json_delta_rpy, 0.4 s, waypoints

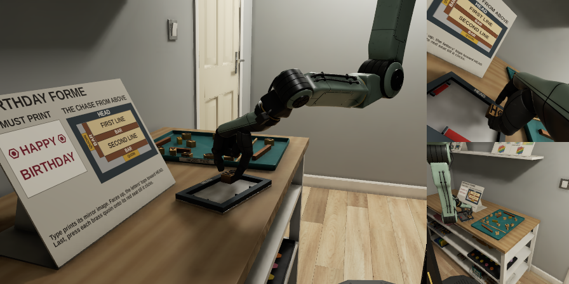R 393 380 43, 14 -1 -99, 98 -11 14, 19, tips 19 30 149, 20 82 150, 8 54 83, -13 48 76. Base. Camera -54 1205 349, 50 -83 -24, -86 -51 0

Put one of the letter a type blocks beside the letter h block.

{"arm": {"position": {"x": 14.5, "y": -26.6, "z": 32.3}, "rotation": {"roll": 0.1, "pitch": -0.1, "yaw": 0.4}, "thumb": {"thumb_x": 0.2, "thumb_y": 0.2, "thumb_z": 0.0}, "index": {"index_x": -0.6, "index_y": -0.3, "index_z": 0.0}, "middle": {"middle_x": 0.0, "middle_y": 0.0, "middle_z": 4.0}, "ring": {"ring_x": 0.0, "ring_y": 0.2, "ring_z": 3.3}}}
